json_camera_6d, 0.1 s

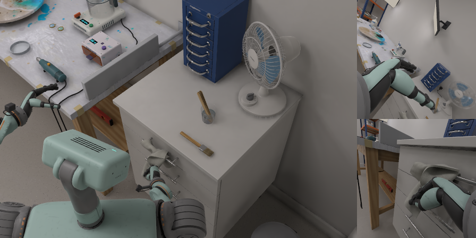R -142 239 1665, -50 21 84, 27 -89 38, 0, tips 9 39 102, 17 31 101, 2 48 108. L -389 -72 1212, 95 -15 28, 30 68 -67, 81, tips 13 10 103, 18 -89 104, 3 -89 105. Camera 2151, -3 -64 -76
{"right": {"position": [-0.142, 0.239, 1.665], "rotation": [-0.821, -0.415, -0.392, 0.266, -0.886, 0.380], "gripper": 0.000, "thumb": [0.009, 0.039, 0.102], "index": [0.017, 0.031, 0.101], "middle": [0.002, 0.048, 0.108]}, "left": {"position": [-0.389, -0.072, 1.212], "rotation": [0.086, -0.716, -0.693, 0.303, 0.682, -0.666], "gripper": 0.081, "thumb": [0.013, 0.010, 0.103], "index": [0.018, -0.089, 0.104], "middle": [0.003, -0.089, 0.105]}}

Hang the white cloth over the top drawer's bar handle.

{"right": {"position": [-0.143, 0.240, 1.663], "rotation": [-0.822, -0.415, -0.391, 0.267, -0.886, 0.380], "gripper": 0.000, "thumb": [0.016, 0.061, 0.090], "index": [0.016, 0.023, 0.096], "middle": [0.004, 0.034, 0.100]}, "left": {"position": [-0.389, -0.072, 1.212], "rotation": [0.086, -0.715, -0.694, 0.303, 0.682, -0.666], "gripper": 0.081, "thumb": [0.013, 0.010, 0.103], "index": [0.018, -0.089, 0.104], "middle": [0.003, -0.089, 0.105]}}
